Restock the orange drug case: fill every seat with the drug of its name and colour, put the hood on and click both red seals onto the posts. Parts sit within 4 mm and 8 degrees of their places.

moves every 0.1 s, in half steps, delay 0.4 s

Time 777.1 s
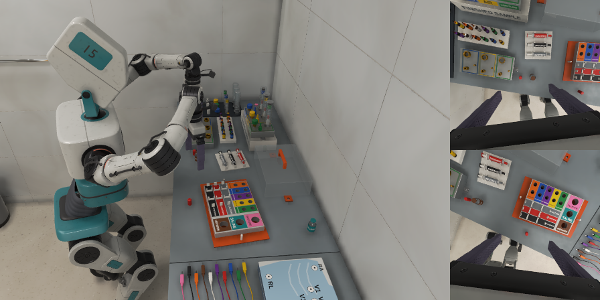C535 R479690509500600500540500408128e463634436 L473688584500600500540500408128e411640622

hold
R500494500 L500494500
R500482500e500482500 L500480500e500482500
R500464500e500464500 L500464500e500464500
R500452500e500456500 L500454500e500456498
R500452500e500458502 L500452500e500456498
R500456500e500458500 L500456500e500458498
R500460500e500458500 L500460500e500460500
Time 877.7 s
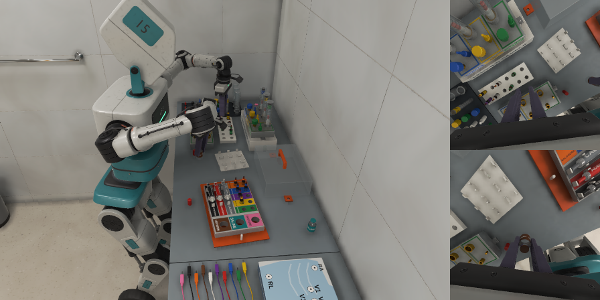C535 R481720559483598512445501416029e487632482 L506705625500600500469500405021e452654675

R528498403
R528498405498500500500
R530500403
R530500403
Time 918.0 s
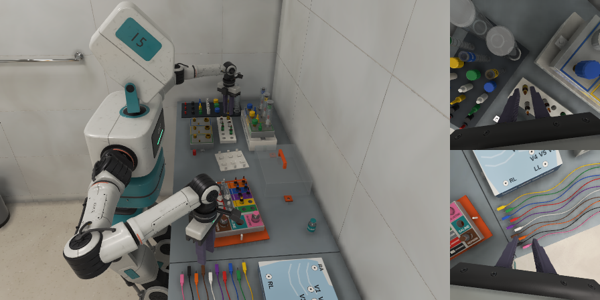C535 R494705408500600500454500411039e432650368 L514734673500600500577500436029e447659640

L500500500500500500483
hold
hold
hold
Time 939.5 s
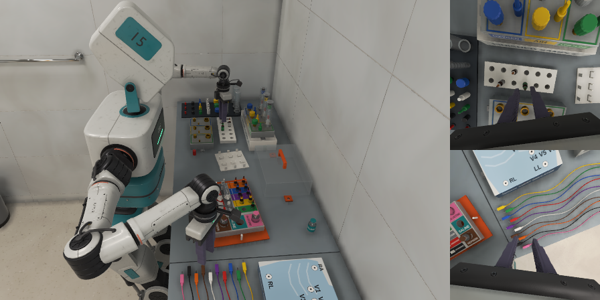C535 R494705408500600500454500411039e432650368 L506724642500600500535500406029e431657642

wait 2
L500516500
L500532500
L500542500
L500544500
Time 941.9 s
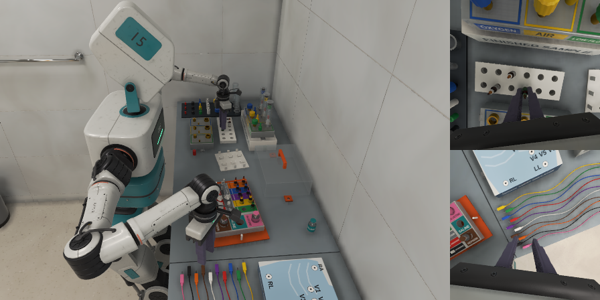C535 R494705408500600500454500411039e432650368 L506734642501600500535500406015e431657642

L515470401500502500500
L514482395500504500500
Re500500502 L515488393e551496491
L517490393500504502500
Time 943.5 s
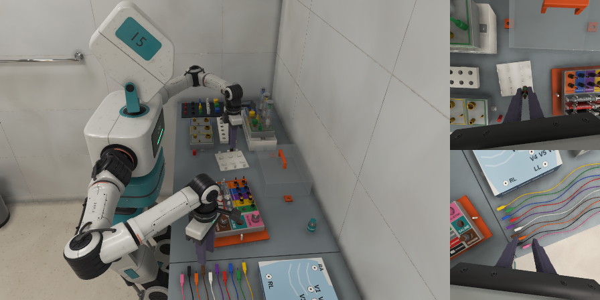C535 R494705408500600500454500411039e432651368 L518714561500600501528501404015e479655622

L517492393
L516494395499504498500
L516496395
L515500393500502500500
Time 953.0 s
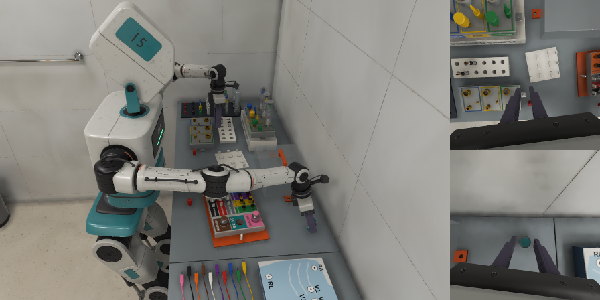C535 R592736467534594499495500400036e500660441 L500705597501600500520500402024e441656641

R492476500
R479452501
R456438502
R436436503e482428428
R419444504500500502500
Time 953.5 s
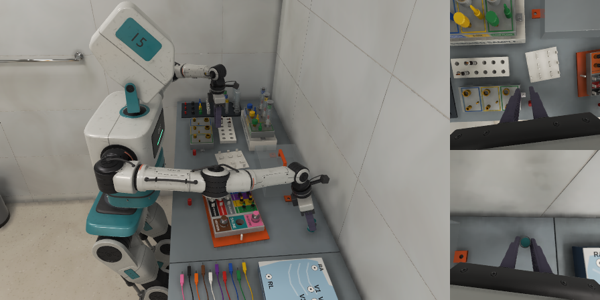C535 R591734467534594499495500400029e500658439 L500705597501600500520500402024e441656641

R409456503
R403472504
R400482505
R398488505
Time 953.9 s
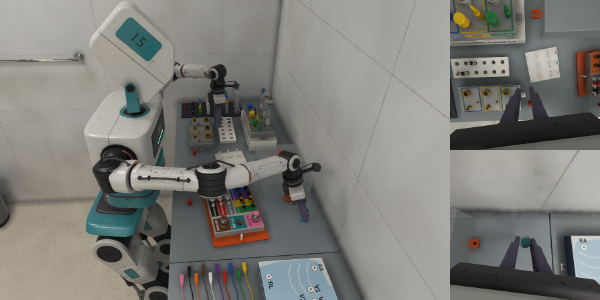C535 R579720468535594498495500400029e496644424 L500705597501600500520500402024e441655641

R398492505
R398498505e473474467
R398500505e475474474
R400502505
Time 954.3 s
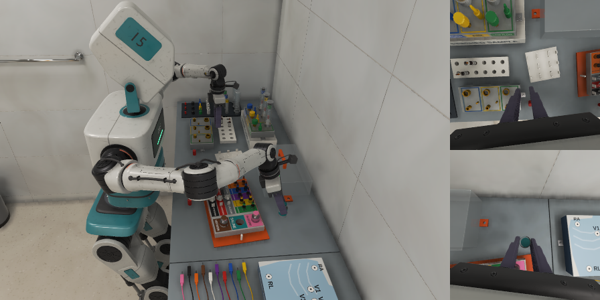C535 R557716469535594498495500400029e490635412 L500705597500600500520500402024e441655641

R406508505
R429526504
R454540502
R477546503 L500500500
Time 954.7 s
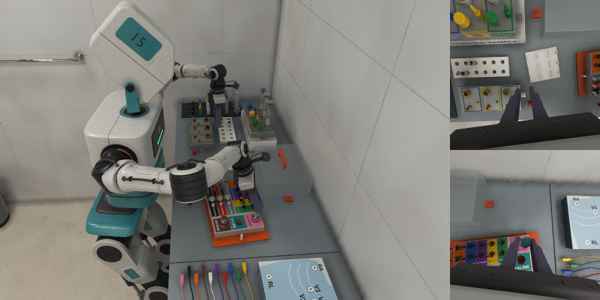C535 R532715470535594498495500400029e484630405 L500705597501600500520500402024e441655641

R491542502
R498526500
hold
hold
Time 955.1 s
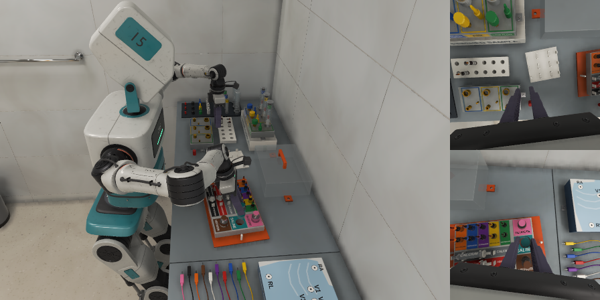C535 R523724471534594498495500400029e484633404 L500705597501600500520500402024e441655641

hold
R500506500
R502512500502502500500
R502514500
R500514500
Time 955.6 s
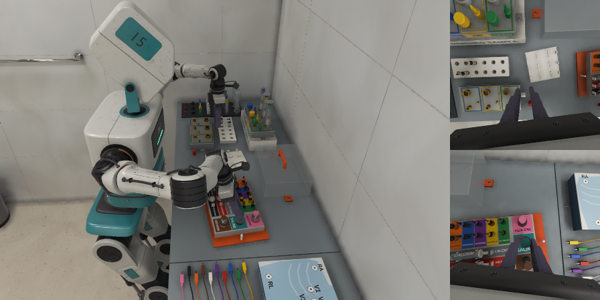C535 R523726471534594498495500400029e485634404 L500705597501600500520500402024e441655641

R500510500
hold
hold
hold
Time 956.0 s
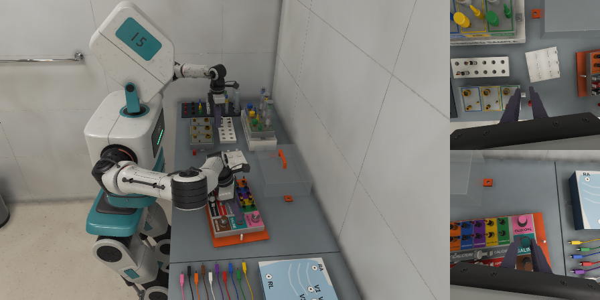C535 R524729471534594499494501400029e486636404 L500705597501600500520500402024e441655641

R500508500
R500518500
R500520500e505504505
R500518500500500498510
hold
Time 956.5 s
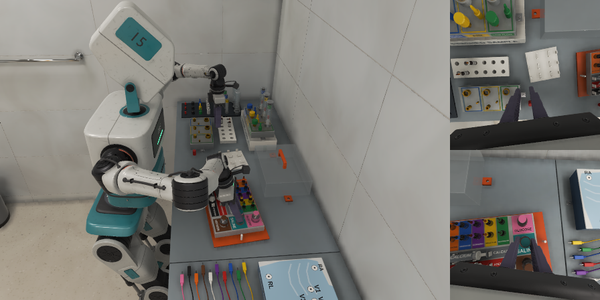C535 R524729471534594499494501400029e486637404 L500705597501600500520500402024e441655641

hold
hold
hold
hold
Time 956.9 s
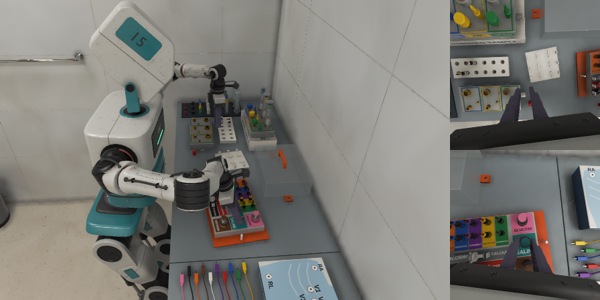C535 R524733471534594499494501400029e487638405 L500705597501600500520500402024e441655641

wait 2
R500474500 L512484493500496502516
R499444496500500502500 L526472484498488501500
R491428477499500504500 L544482471495476503500
R479426456498500508500 L558498462495464505500e567490479
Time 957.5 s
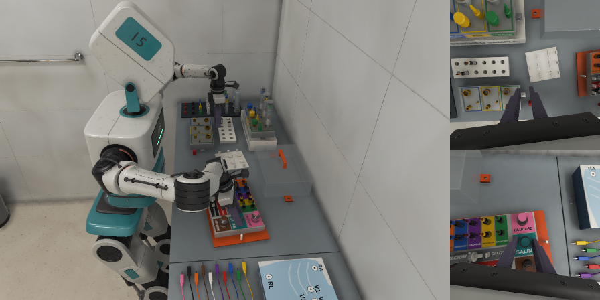C535 R524733471534594499494501400039e487638405 L500705597501600500520500402024e441655641

R468444433500500510500 L570508455495458505500e572490474
R459468412501500515500 L575510452493456504500
R455480403500500516500 L575512450493456504500
R455480403500500516500e416518429 L575512452493458503500
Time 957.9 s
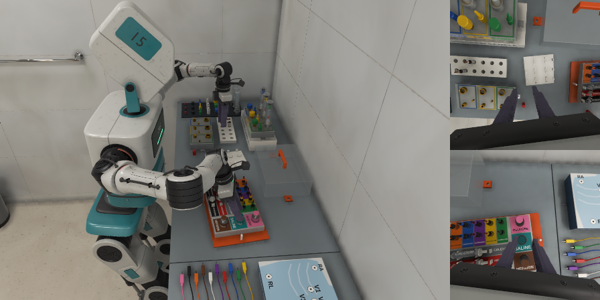C535 R521719466532595498494500400039e480631399 L509702592498600497537498407040e452654638

R457480404500500516500e414522437 L577514452493458503500
R455482403500500516500e416530447 L577512452493456503500
R455482401498500516500 L577512450493456503500
R455480401498500516500 L577512452493458503500
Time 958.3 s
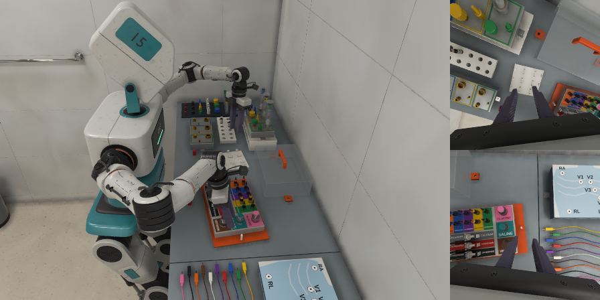C535 R511712443520598500495501400039e462634381 L527704579496599490568496427040e468653630

R457480404498500516500 L579514453493458504500
R460482406498502516500 L579514453493456504500
R466486424499502514500 L579512453493456503500
R475490447498500510500 L579512453493456503500
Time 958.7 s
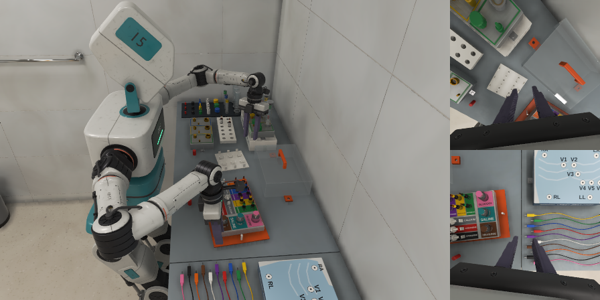C535 R501708422509600501495501400039e443642371 L544707569496599484589496454040e481653619

R488494471 L579512453493458503500
L574512456493460503500
L560510465496468501500
L543506475498476500500
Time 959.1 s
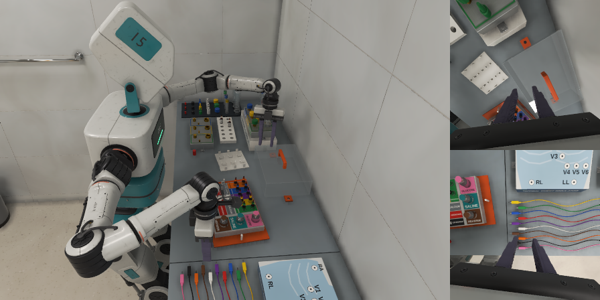C535 R494705408501600501495501400039e432650368 L561710558498597477599499486040e493654605

L523502489
L509500498499496498500
hold
hold
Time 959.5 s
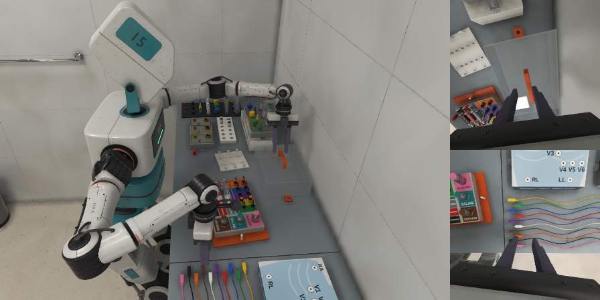C535 R494705408500600500495500400039e431650367 L573712550502597475600500508040e500654590

L500518500500500500500
L502536499
L502542500500498500500
L502534500
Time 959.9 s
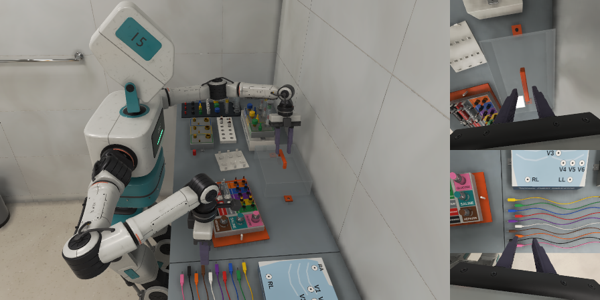C535 R494705408500600500495500400039e432650367 L573711551503597474600500509040e500654589

L500520500
hold
L500500500
L500498500500500500460
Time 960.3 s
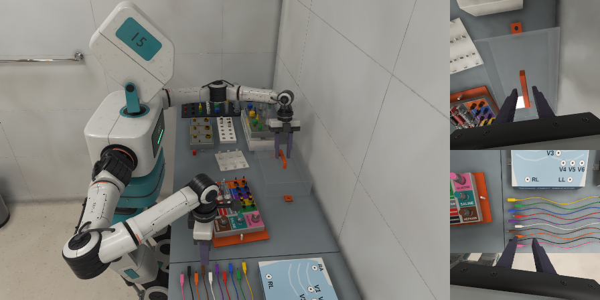C535 R494705408500600500495500400039e432650367 L573720550503597474600500510040e500658590

hold
L500500500
hold
hold
hold
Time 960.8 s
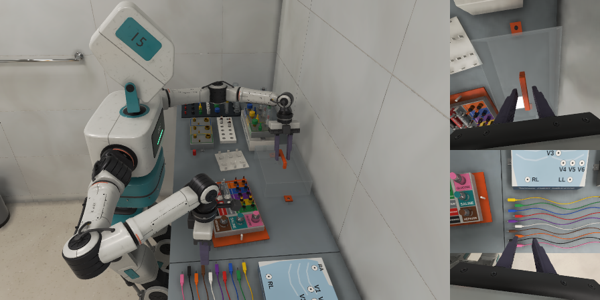C535 R494705408500600500495500400039e432650367 L573720550503597474600500510040e500658590

hold
hold
hold
hold
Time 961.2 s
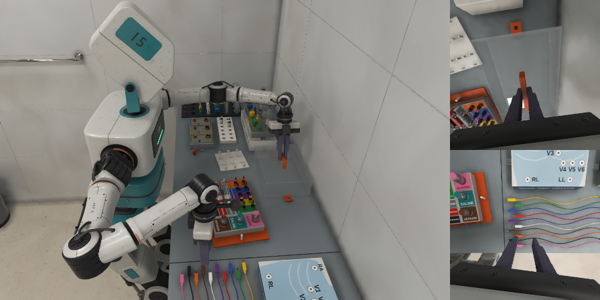C535 R494705408500600500495500400039e432650367 L573720550503597474600500510014e500658590

L495476495
L489452487
L475430474500498500500
L462424462
L454432452498498500500
L447446446
L442460441498498500500e492478517
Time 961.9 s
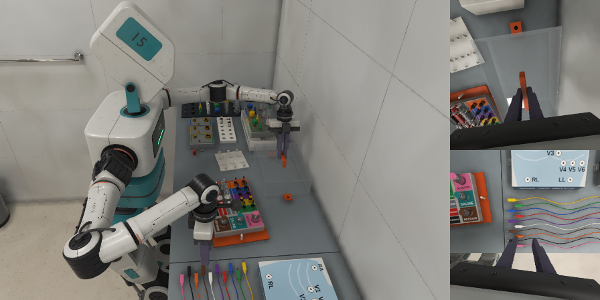C535 R494705408500600500495500400039e432650367 L570712547503597475599500511014e499655592

L438470438
L437478436500498502500
L435484435500496502500
L435488434
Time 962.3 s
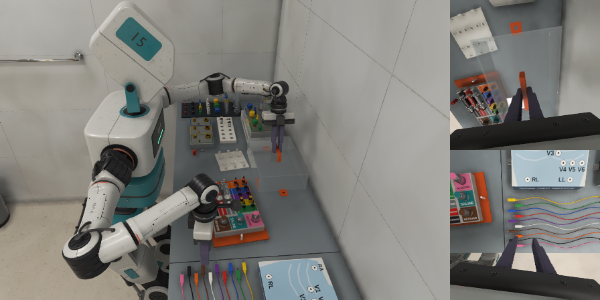C535 R494705408500600500495500400039e432650367 L559700536504597475599499513014e497650596

L435492435498498500500
L435494435500498502500
L435494434500498502500
L435492434
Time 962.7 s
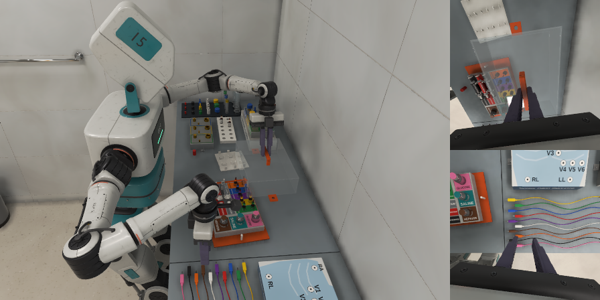C535 R494705408500600500495500400039e432650367 L547697524504597475599499515014e496647597

L435492435498498500500
L438494438500496500500
L442500441
L457510455
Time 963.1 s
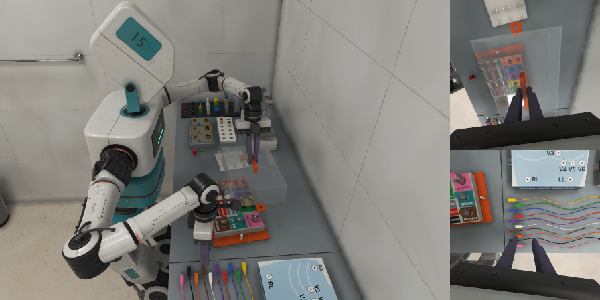C535 R494705408500600500495500400039e432650367 L532697509505597475598500517014e498646592

L473518473498500500500
L488514489
hold
hold
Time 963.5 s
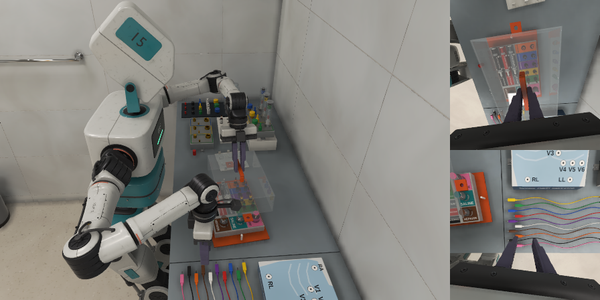C535 R494705408500600500495500400039e432650367 L518697495506597475598499519014e500644585

L500496502
hold
L500502502
L500506500
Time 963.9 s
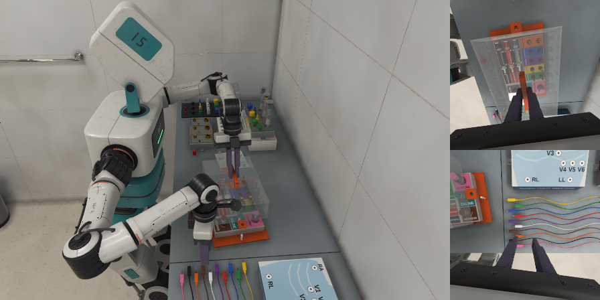C535 R494705408500600500495500400039e432650367 L517699494505597475598500520014e500645584

L500510500
L500508500
L498508501
L498508501
L500508500
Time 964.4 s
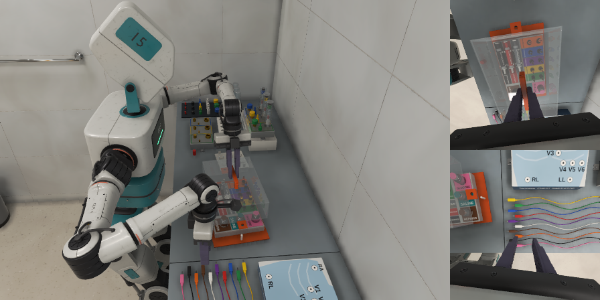C535 R494705408500600500495500400039e432650367 L517701494506597475598499520014e500646584

L500508500498498501500
L500508500
L500508502500500500500
L500510502
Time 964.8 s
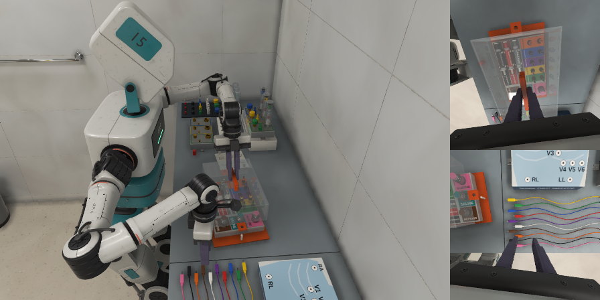C535 R494705408500600500495500400039e432650367 L516703494506597475598499520014e500647585

L498512501e500500502
L500518502e500502502
L500524500
L500530500
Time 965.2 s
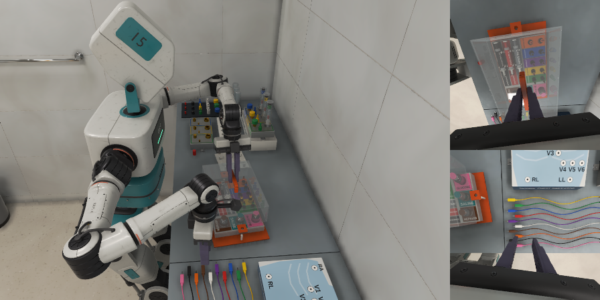C535 R494705408500600500495500400039e432650367 L517706494505596474598500520014e501649585

L500526500
L498512500
hold
L500498500
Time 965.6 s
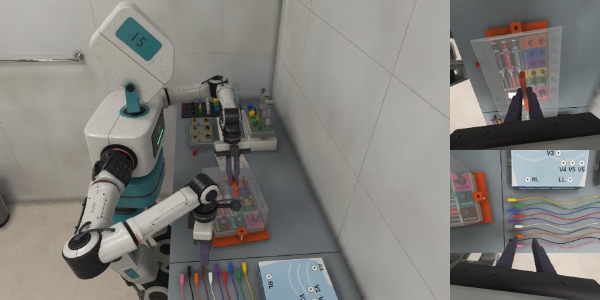C535 R494705408500600500495500400039e432650367 L517712494505596474598500520014e501651586

hold
hold
L500506502
L500514502
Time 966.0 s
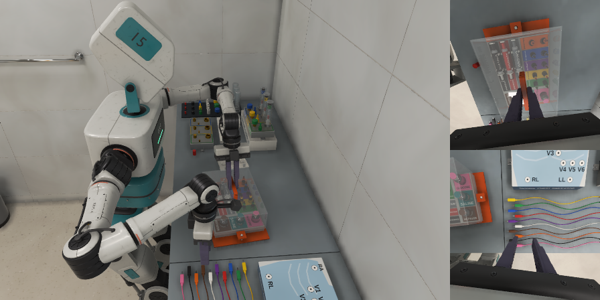C535 R494705408500600500495500400039e432650367 L517714494505596474598500520014e501652586

L498518500
L500516498500500500520
L500508500
hold
hold
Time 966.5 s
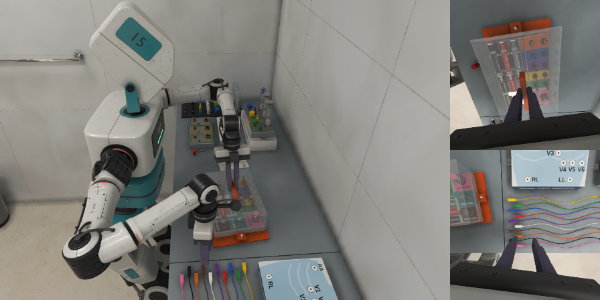C535 R494705408500600500495500400039e432650367 L516718494505596474598500520014e501654586

hold
hold
L500502500
hold
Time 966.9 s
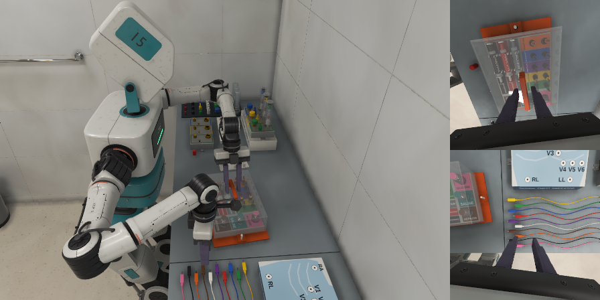C535 R494705408500600500495500400039e432650367 L516718494505596474598500520034e501654586

L498502500
hold
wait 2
L499476506
L492452517500500500503
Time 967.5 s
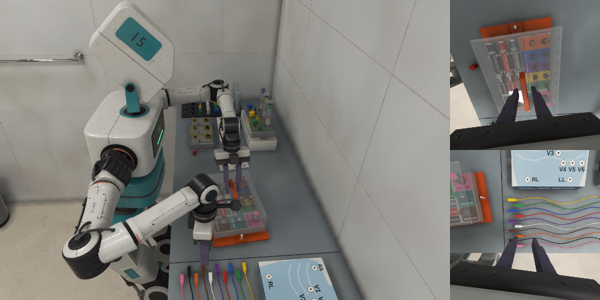C535 R494705408500600500495500400039e432650367 L516718494505596474598500520034e501654586

L479456546500508500500
L464476574502518500500
L457496588502522500500
L454510592502522500500
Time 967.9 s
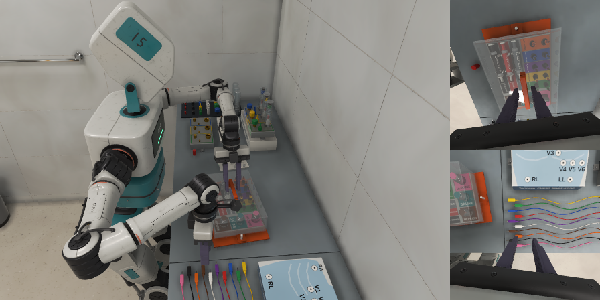C535 R494705408500600500495500400039e432650367 L515712497505596474598500519034e500652587

L454518592502524500500
L454520592502524500500e440510582
L453522594504524501500
L453522594504524501500
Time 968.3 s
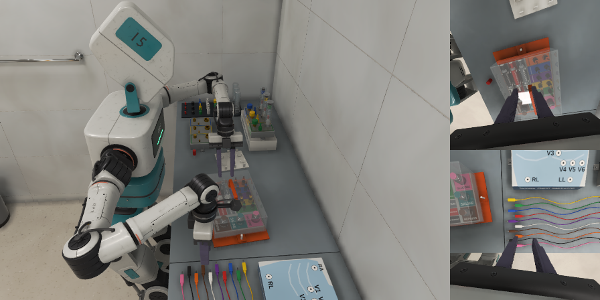C535 R494705408500600500495500400039e432650367 L507711514502597474600499506037e492652605

L456522592504522501500
L456522592503522503500
L456520592503522503500
L456520592502522500500
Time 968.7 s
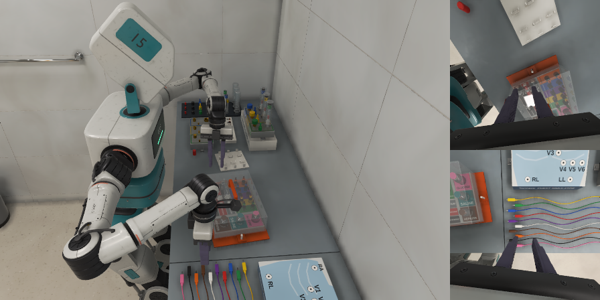C535 R494705408500600500495500400039e432651367 L496716537498597476599499485037e477655623

L456522592502524499500
L454524592504524501500
L456524592504524501500
L456528590504522501500
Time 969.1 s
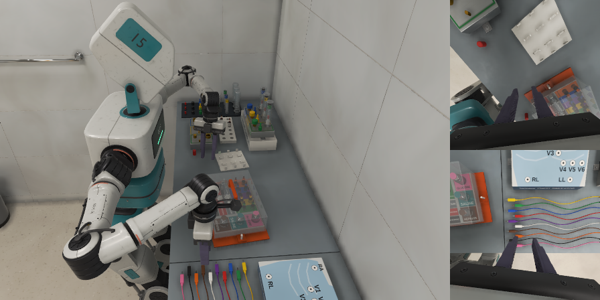C535 R494705408500600500495500400039e432651367 L487720555494597477596499471037e456658636

L459532589502520500500
L462536582502518500500
L471536561502514500500
L483530539502510499500
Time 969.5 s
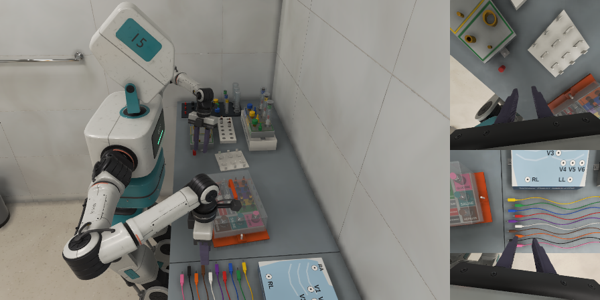C535 R494705408500600500495500400039e432651367 L478726575490598480589500455037e431658642

L492518519
hold
hold
hold
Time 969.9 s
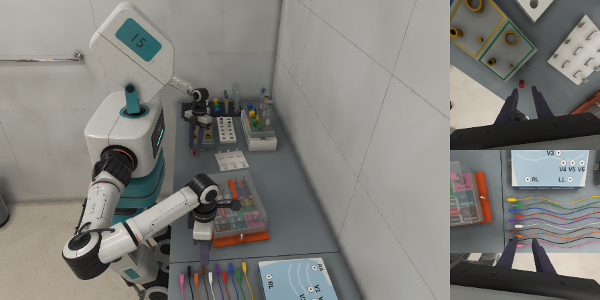C535 R494705408500600500495500400039e432651367 L471734589489598482584500445037e417655642

hold
hold
L500498498
hold
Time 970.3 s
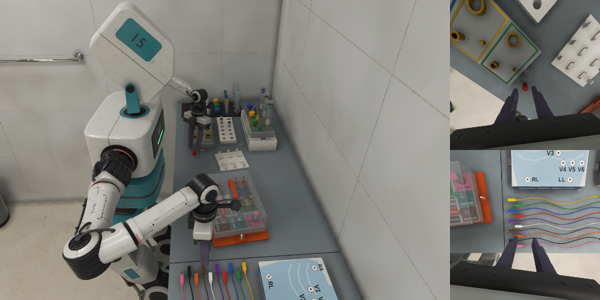C535 R494705408500600500495500400039e432651367 L471734590489598483583500445037e416655642

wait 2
L500516500
L500534500
L500538500
L500532500
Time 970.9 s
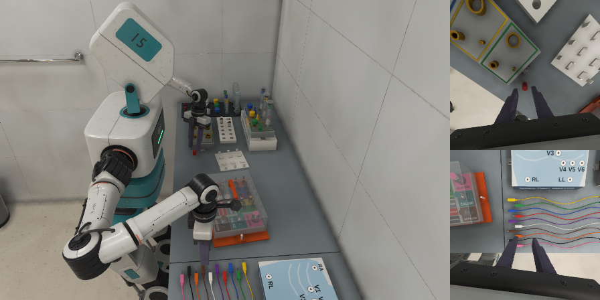C535 R494705408500600500495500400039e432651368 L471734590489598483584500445037e416655642

L500518500
hold
hold
L500500500500500500463
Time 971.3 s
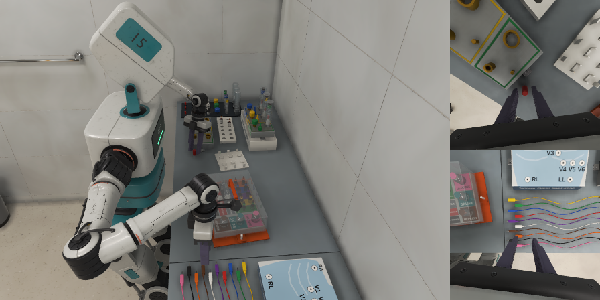C535 R494705408500600500495500400039e432651368 L471741590489598483583500445037e419655642

hold
hold
hold
hold
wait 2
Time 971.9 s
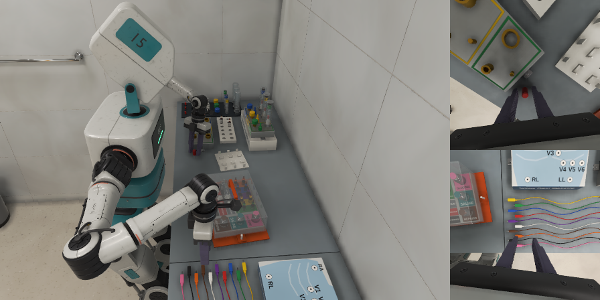C535 R494705408500600500495500400039e432651368 L471742590489598483584500445025e419655642

hold
L504478493500498500500
L510454482500496500500
L525440465500488500500
L535436447500478502500
L544444434500476502500
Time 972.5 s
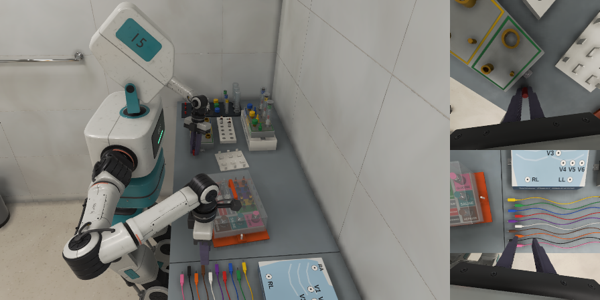C535 R494705408500600500495500400039e432651367 L471742589489598482584500445016e419655642

L548456427500476500500
L547470429500472500500e593500489
Re498492501 L547478431498468500500e586494483
L550482427498466500500e587496479
